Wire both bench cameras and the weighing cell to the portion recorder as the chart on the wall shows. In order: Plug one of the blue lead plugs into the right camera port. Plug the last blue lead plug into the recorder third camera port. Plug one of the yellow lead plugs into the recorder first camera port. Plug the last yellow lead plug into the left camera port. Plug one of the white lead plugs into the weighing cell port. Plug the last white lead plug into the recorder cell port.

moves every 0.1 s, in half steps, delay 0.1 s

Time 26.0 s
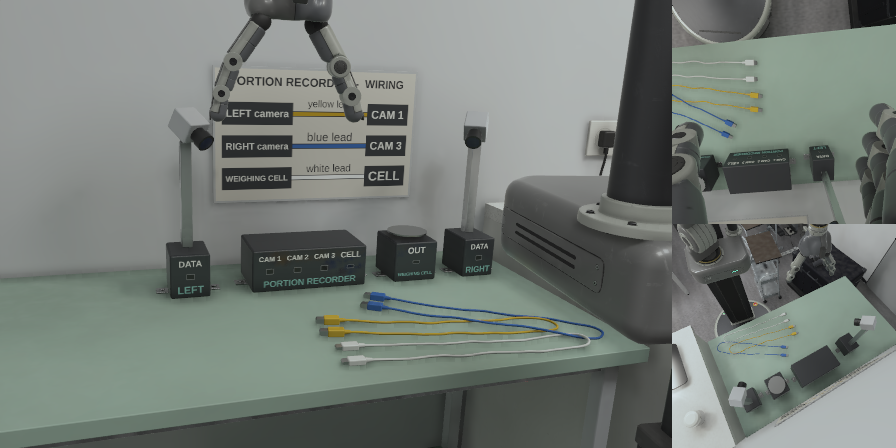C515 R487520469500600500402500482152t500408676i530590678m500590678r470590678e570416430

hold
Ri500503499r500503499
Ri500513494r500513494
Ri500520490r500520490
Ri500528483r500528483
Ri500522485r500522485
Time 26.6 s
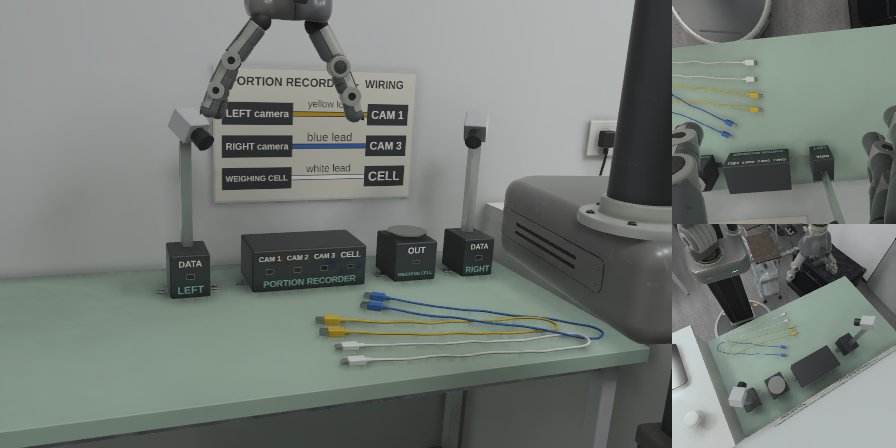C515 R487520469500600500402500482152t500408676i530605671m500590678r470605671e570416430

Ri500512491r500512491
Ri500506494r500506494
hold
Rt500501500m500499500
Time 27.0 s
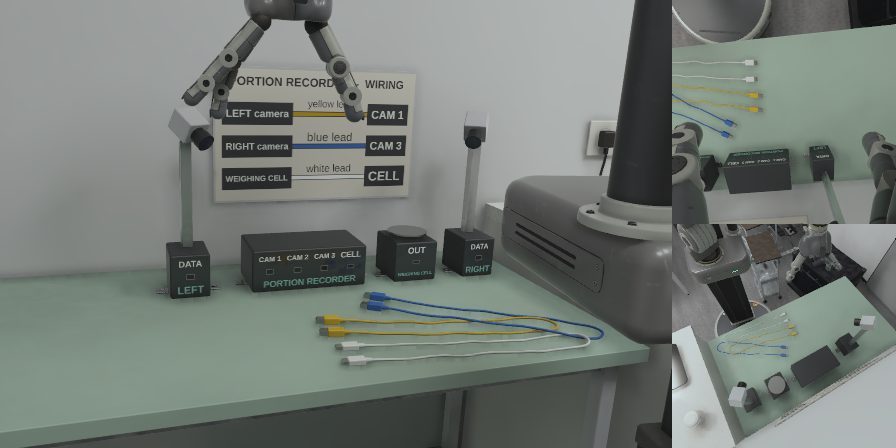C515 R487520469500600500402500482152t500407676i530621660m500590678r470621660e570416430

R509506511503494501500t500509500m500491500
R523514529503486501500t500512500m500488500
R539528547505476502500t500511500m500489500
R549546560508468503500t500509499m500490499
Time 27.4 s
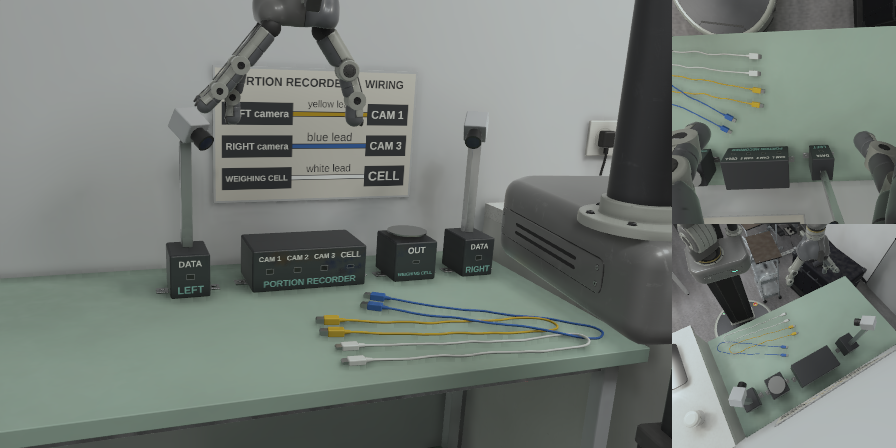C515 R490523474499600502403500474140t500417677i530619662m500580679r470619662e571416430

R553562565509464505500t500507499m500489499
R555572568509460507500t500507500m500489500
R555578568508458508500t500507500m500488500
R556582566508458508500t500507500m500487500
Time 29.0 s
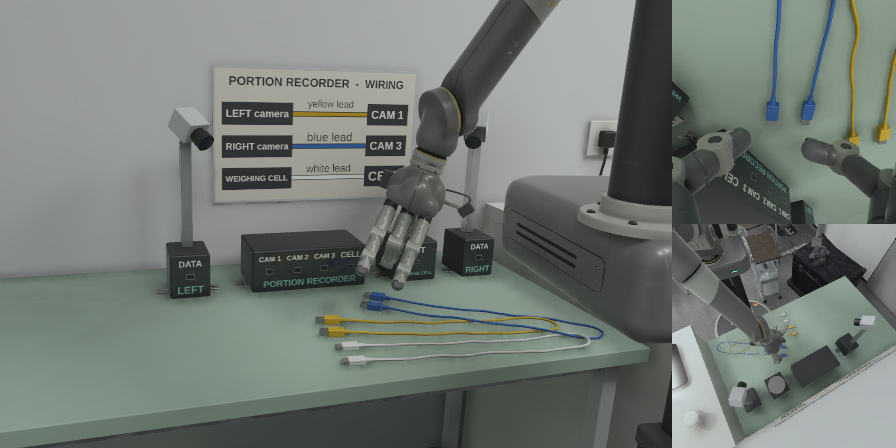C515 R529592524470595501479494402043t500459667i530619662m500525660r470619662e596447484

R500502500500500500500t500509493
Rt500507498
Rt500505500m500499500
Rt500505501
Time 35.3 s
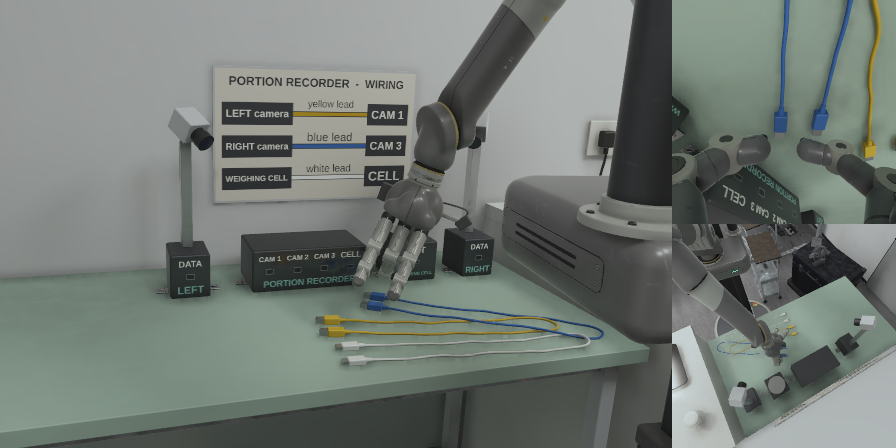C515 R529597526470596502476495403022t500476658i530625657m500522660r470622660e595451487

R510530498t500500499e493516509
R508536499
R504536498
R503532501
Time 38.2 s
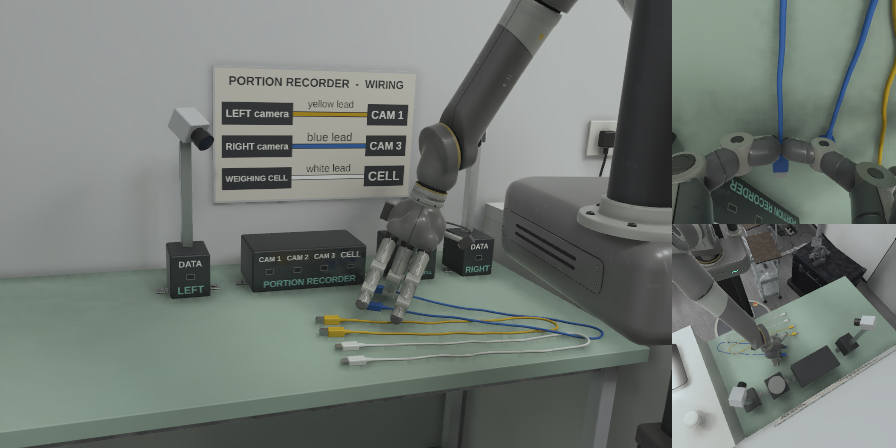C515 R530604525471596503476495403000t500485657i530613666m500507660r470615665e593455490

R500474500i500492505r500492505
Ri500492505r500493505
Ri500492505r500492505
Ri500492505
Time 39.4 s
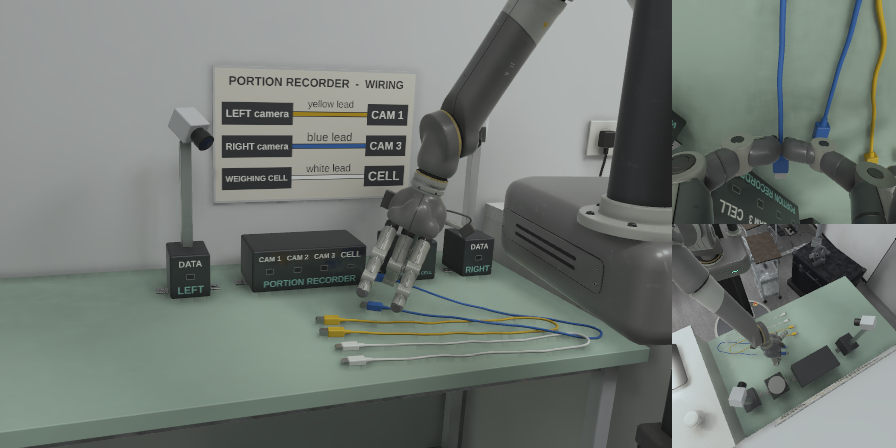C515 R530600525471596502476495403000t500485657i530614665m500507660r470615665e594453488

hold
hold
R509476501500508500500
R522454502499518498500
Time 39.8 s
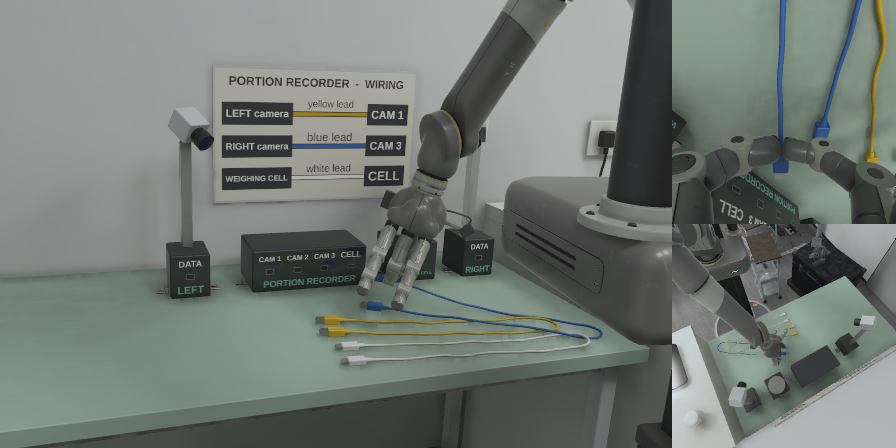C515 R531600525471596502476495403000t500485657i530621660m500507660r470621659e594453488

R549446503499530498500
R575456508499542498500
R597472514497550497500
R607488518497554497500
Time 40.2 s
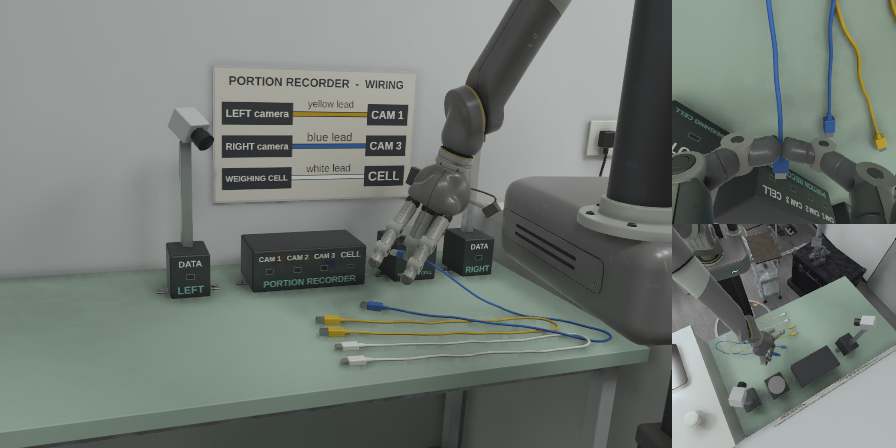C515 R544589527474596510450495413000t500485657i530621660m500507660r470622659e598442480

R611502523497554497500
R609514528498554496500
R603526535496554495500
R596536544496552495500
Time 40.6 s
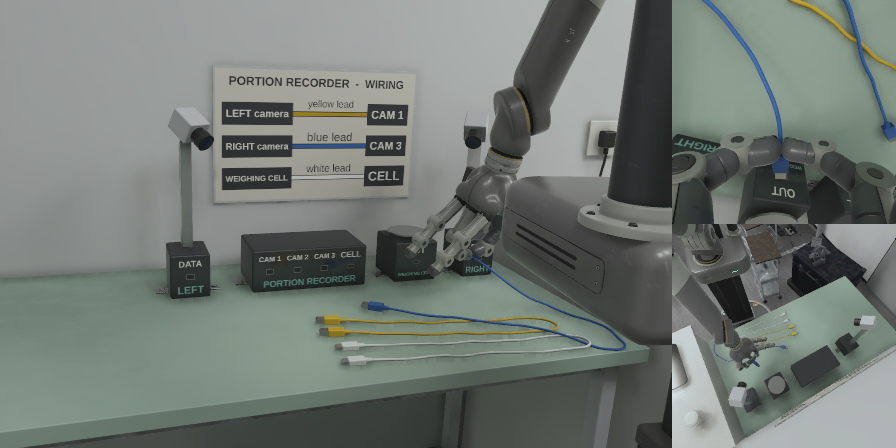C515 R571592534483597517416494447000t500485657i530621660m500507660r470622659e603439477

R577542555498544496500
R553544558499532498500e486542538
R523534555499518498500e482540536
R502522547e485530526
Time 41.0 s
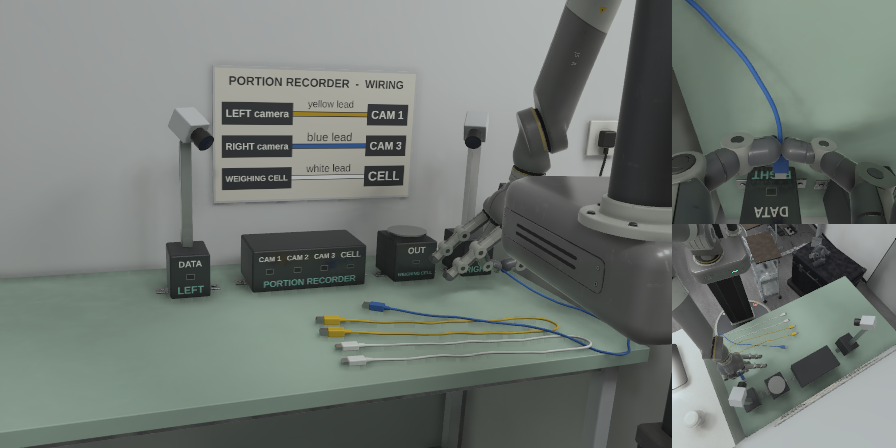C515 R584600545488597519405494469000t500485657i530621660m500507660r470622659e603446483

R496510526
hold
hold
R500498500
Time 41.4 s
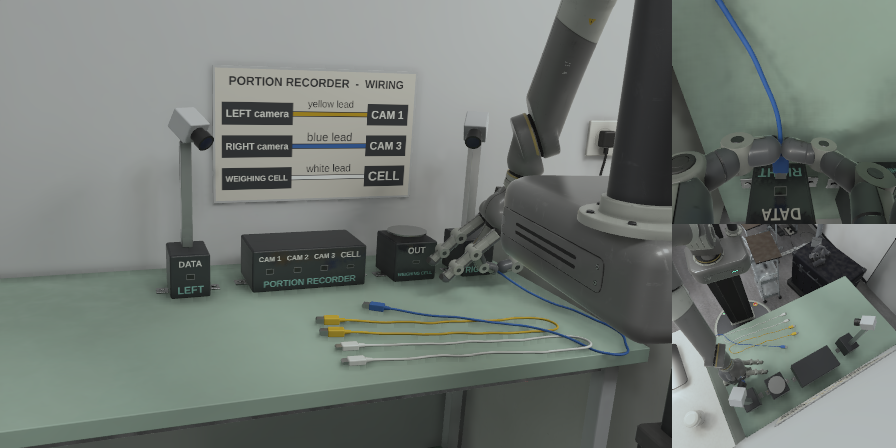C515 R583602550489598519405495470000t500485657i530621660m500507660r470622659e601450486

R499498503
R497496508
R495492515502500499500
R494494518
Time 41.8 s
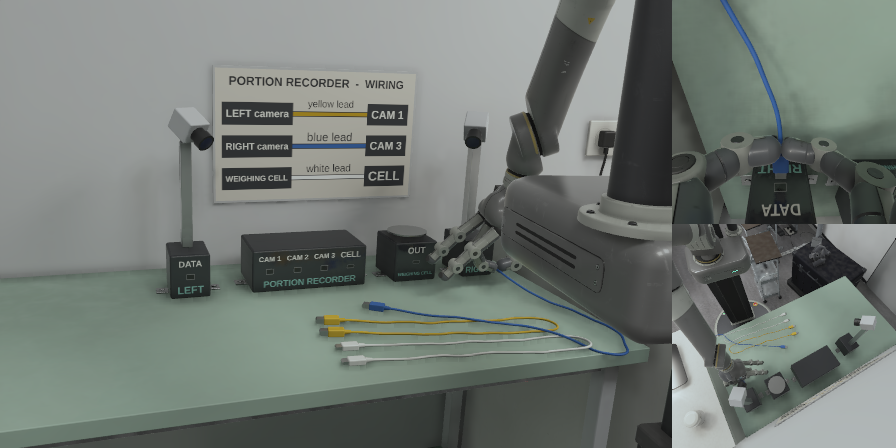C515 R583601551489597520405495470000t500485657i530621660m500507660r470622659e601450486

R494496516
R496498512
R498500510
R498500510
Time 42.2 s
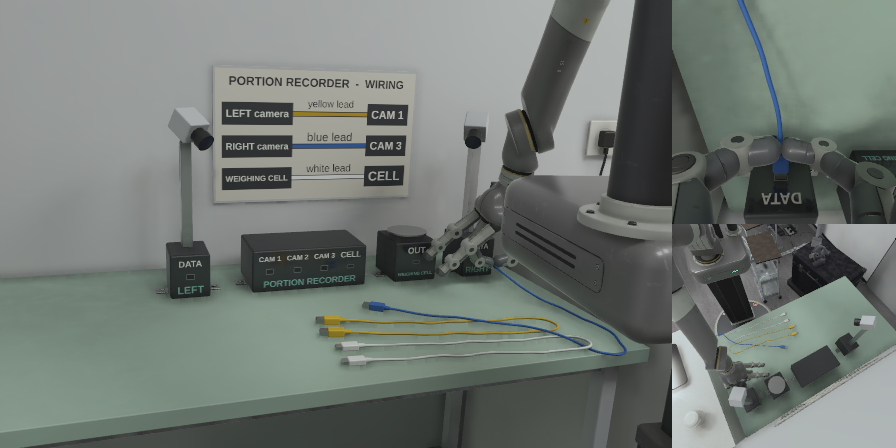C515 R582600554489597520405496470000t500485657i530621660m500507660r470622659e599451487

R497500508
R498500505
hold
hold
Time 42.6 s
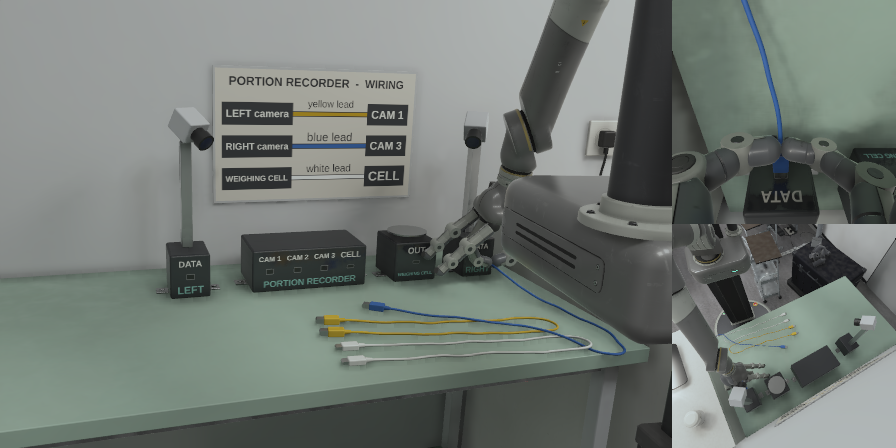C515 R581601556489597520405496470000t500485657i530621660m500507660r470622659e599451487

R497498508500494500500
R496498512500490500500
R495500515502492499500
R493500514502492499500i500505495r500503497
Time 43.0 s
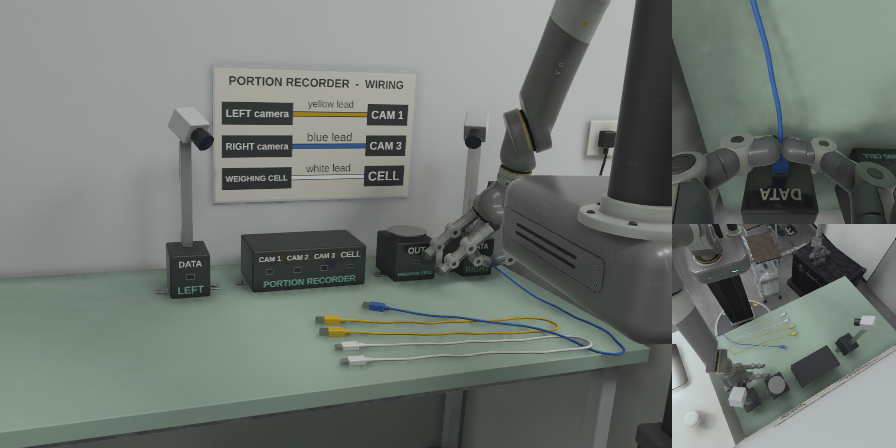C515 R581601557489597519406496466000t500485657i530621660m500507660r470622659e600452488

R492498516500492500500
R491498519500492500500
R490498522i500502499r500501500
R488498522t500503498r500500501
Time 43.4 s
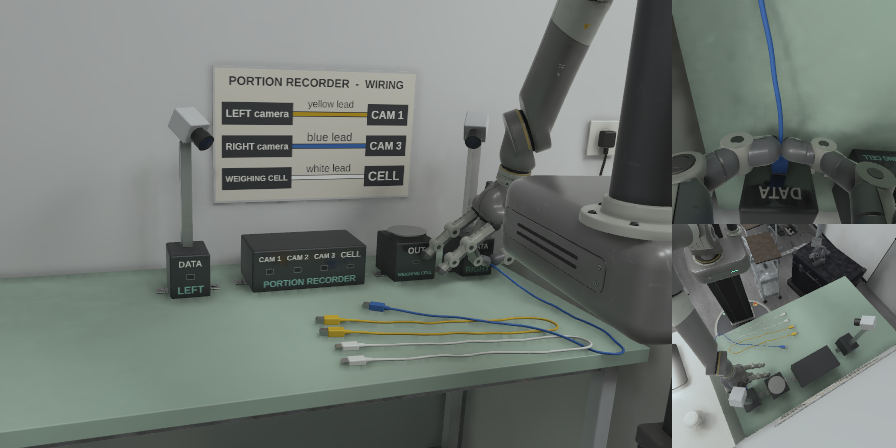C515 R581601558488598518408496462000t500485657i530626655m500507660r470624657e601453489

Rr500501500
hold
R491498515
R492498512
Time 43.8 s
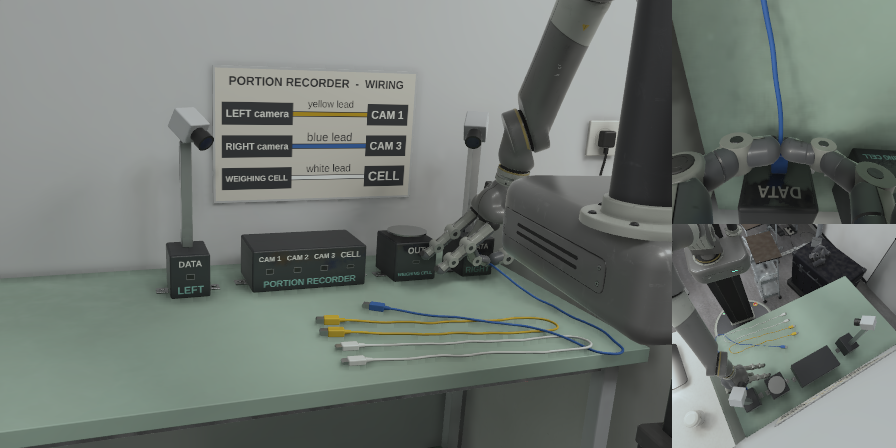C515 R581601558488598518408496462000t500484657i530626656m500507660r470624657e601454489

R495498509
R495496504
hold
hold
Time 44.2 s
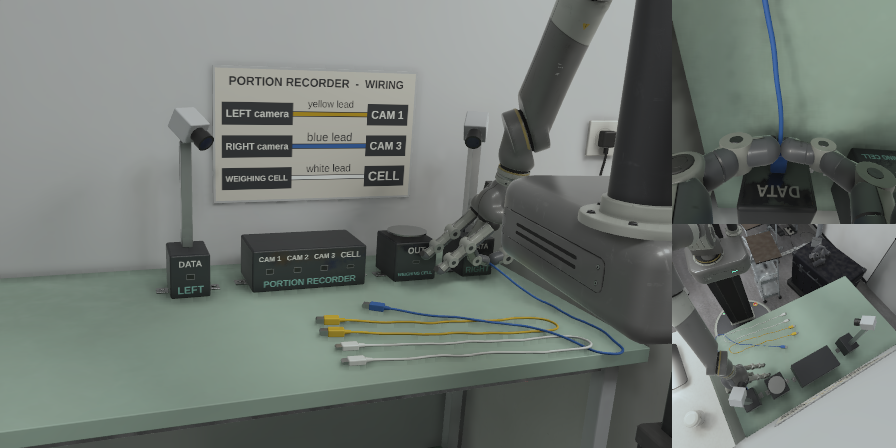C515 R581601558488598519408496462000t500484657i530626656m500507660r470624658e601453488

R495498504t500499500i500499501m500508500r500501499
R496498502t500491502m500518500
Rt500489502m500520500
R499496498t500489502m500511501
R497486482t500491501m500502500
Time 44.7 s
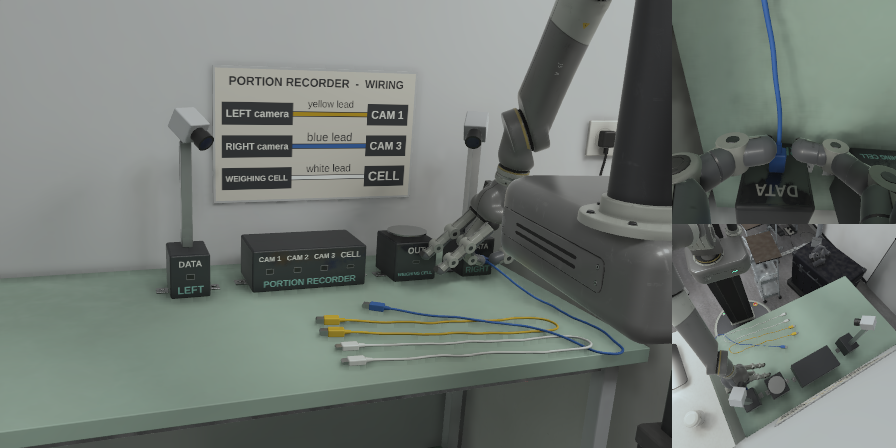C515 R580600558488597519408496461018t500479658i530625656m500521660r470623658e601453488

R488474460500496500500t500498499m500497500
R465468443503482501500t500502499
R442468433503466501500
R423474430501456502500t500503500
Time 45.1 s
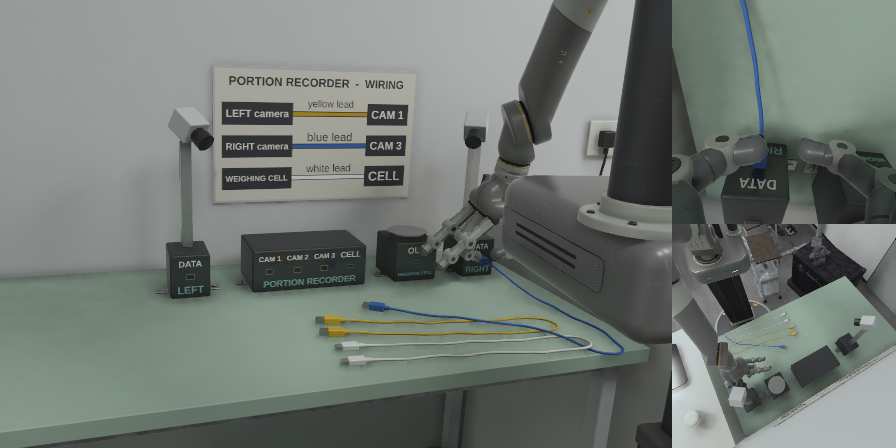C515 R576595550487597519411496455025t500473658i530625657m500522660r470623658e601446483

R412482429502450504500
R406488431502448504500
R403494434500450504500
R400500438500450504500
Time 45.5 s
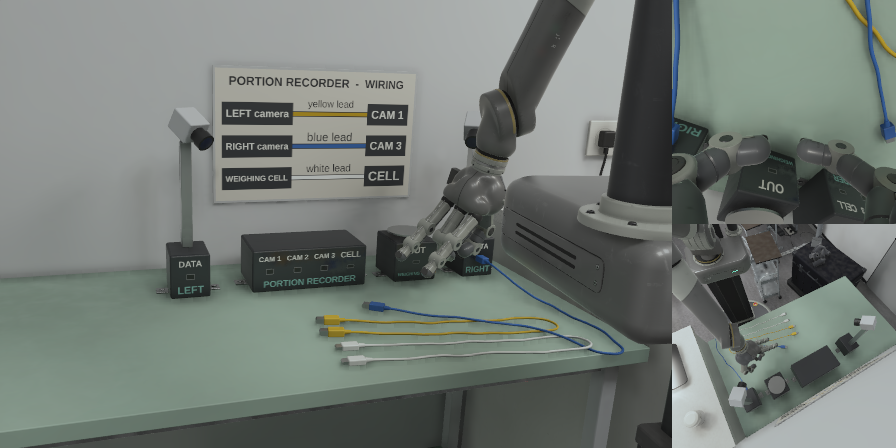C515 R558591534479597515433497426022t500476658i530625657m500521660r470623658e600441479

R403506439500450504500
R409512443500454504500e478516516
R419518451500460504500e474522520
R440524465500476504500e473522518
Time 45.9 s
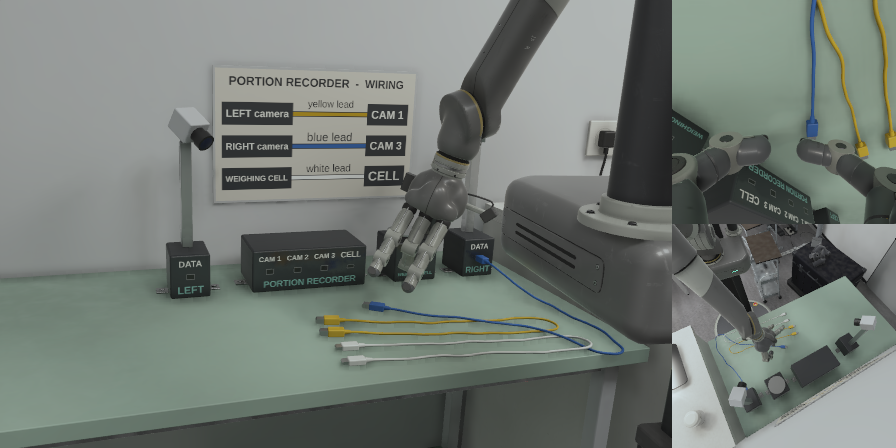C515 R536592520472596506465495406022t500476658i530625657m500521660r470623658e595443481

R460526478499490503500e474520515
R483516490
R497506497
hold
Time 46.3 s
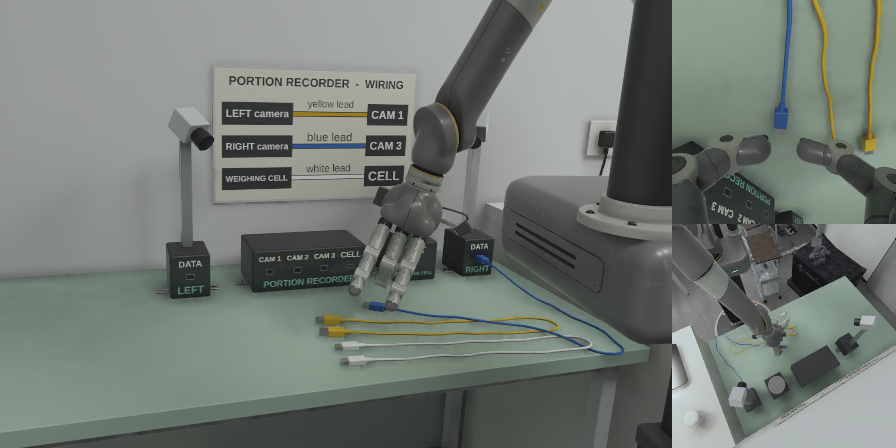C515 R526597514471596502477495403022t500476658i530625657m500521660r470623658e590446484

hold
R508510499
R516522496500502500500
R514532496
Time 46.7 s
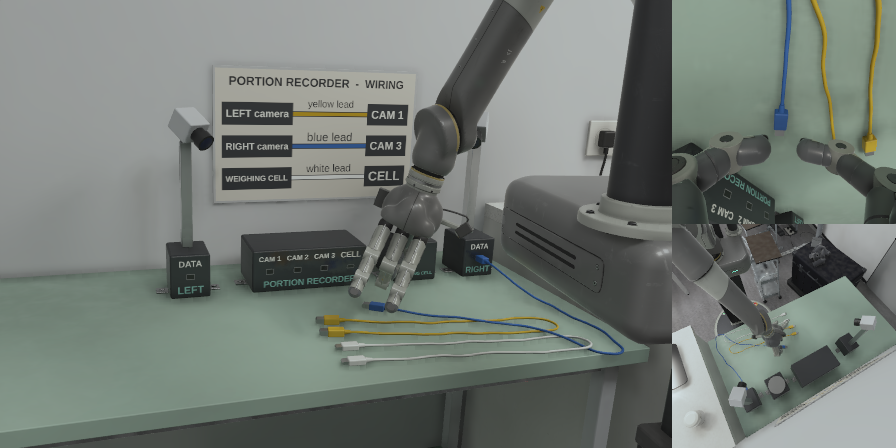C515 R527598514470596502477495403022t500476658i530625657m500521660r470623658e590447484

R509536496500502500500
R506534498
R502530499502502499500
R502524499
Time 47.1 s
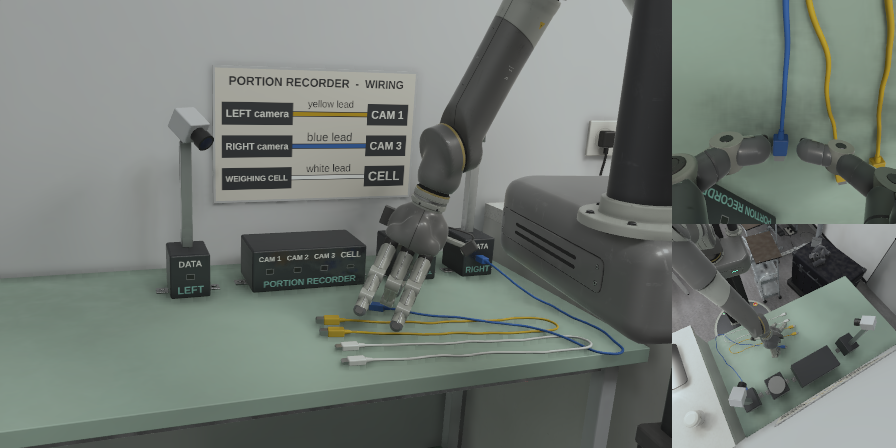C515 R529605513470595502476494403022t500476658i530625657m500521660r470623658e589452488

R500518500
hold
hold
Rt500502501m500496500
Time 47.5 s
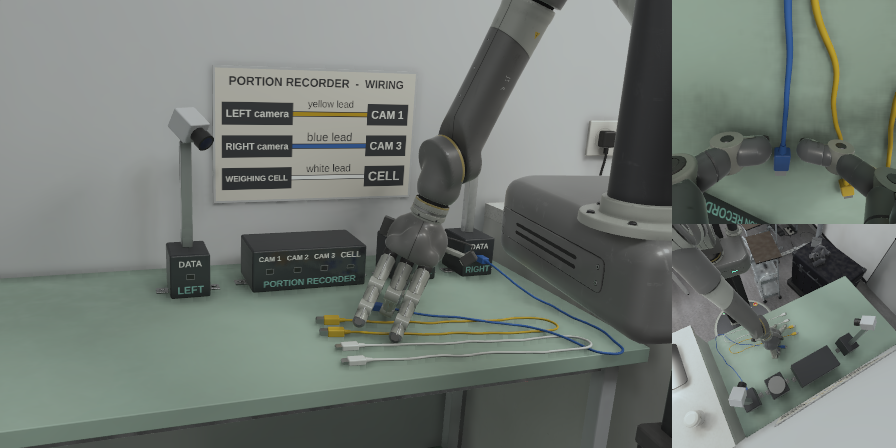C515 R529609513471596503475495403021t500477657i530625657m500521660r470623658e587454489

Rt500503501
Rm500496500
Rt500503501m500496501
Rt500503501m500496501
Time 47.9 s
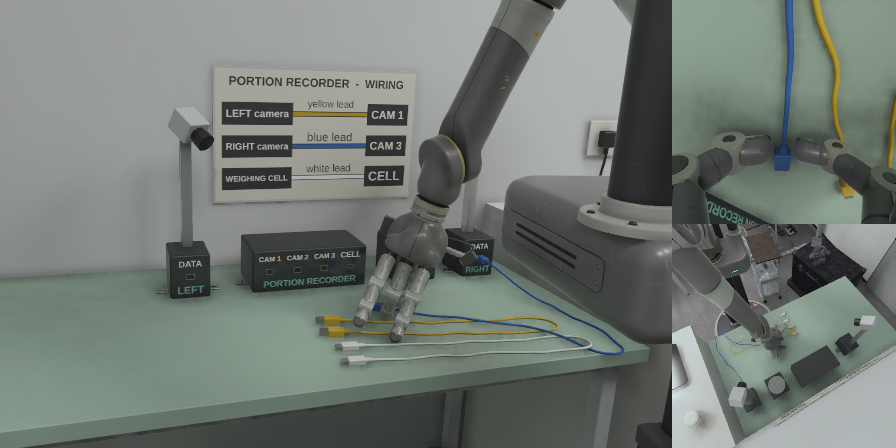C515 R530609513471596503475496403016t500479657i530625657m500518660r470623658e587454489

Rt500503500m500495500
Rt500503501m500495500
Rt500503501m500495500
Rt500503501m500495500
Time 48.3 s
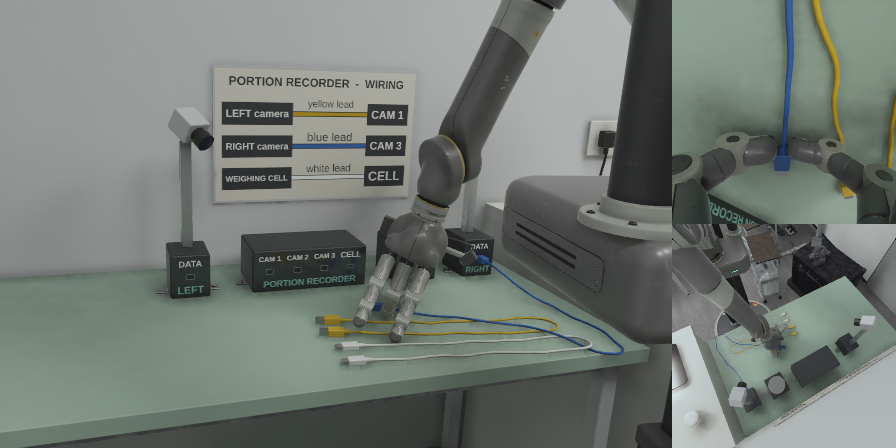C515 R530609513471596503475496403008t500482657i530625657m500513660r470623658e587454489

Rt500504501m500495500
hold
Rt500499500m500499499
Rt500502499i500498502m500494497r500500499
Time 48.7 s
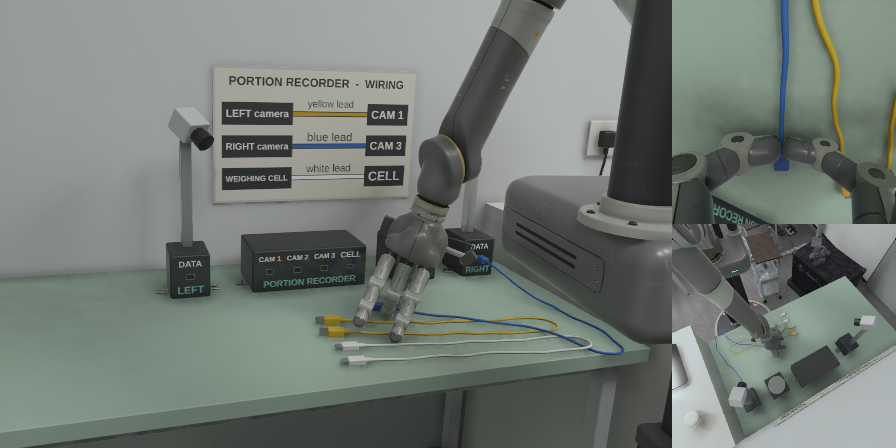C515 R530609513471596503475496403000t500485658i530625657m500509661r470623658e587454489

Rt500503498i500495504m500493496r500497502
Rt500503499i500494505m500494497r500497503
R499496498i500495505m500493497r500498501
R500486500t500504498i500492506m500493496r500499500
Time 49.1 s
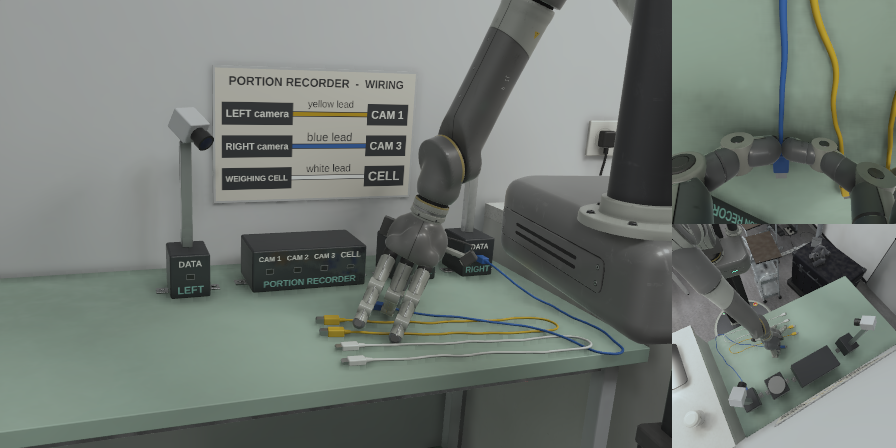C515 R530609513471596503475495403000t500485657i530622659m500508660r470617664e587454489

R500476500i500492506m500492496r500499500
R502470499t500505498i500494505r500499501
R500466500t500504498i500498502m500493496r500499500
R500468500i500499500r500499501
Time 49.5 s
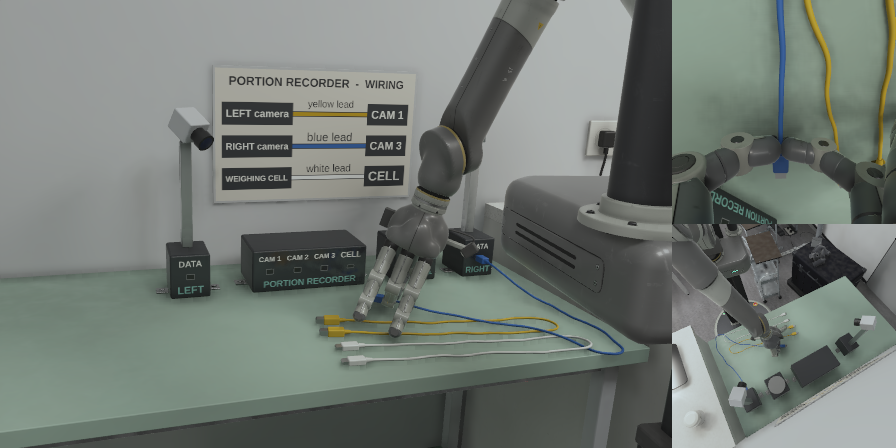C515 R530604513471596503475495403000t500485658i530610669m500507660r470611668e588451487

R500480500i500498501r500498501
Ri500497502r500495503
Ri500494504r500497502
hold
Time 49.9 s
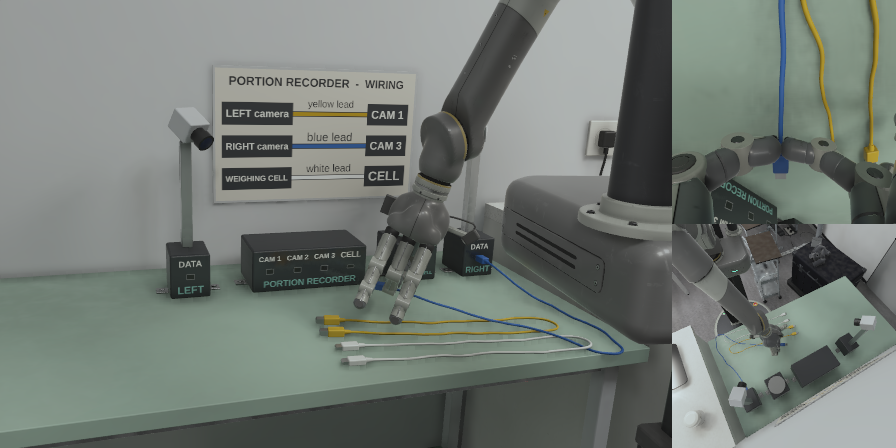C515 R530600513471596503475495403000t500485658i530609670m500507660r470606671e590447484

Ri500503498r500504498
Ri500507496r500503498
Rr500503498
Ri500504497r500503498
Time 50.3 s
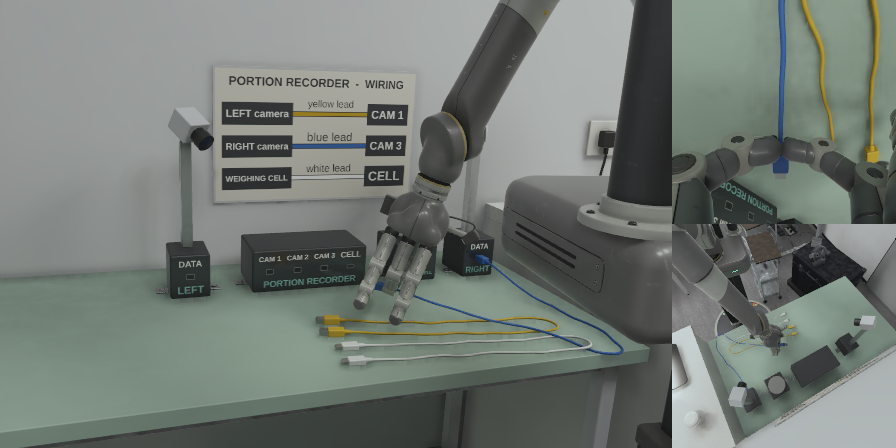C515 R529600513471596503475495403000t500485658i530608670m500507660r470606672e590448484

Ri500503498r500504497
Rr500504497
Ri500503498r500504497
Ri500503498r500507495
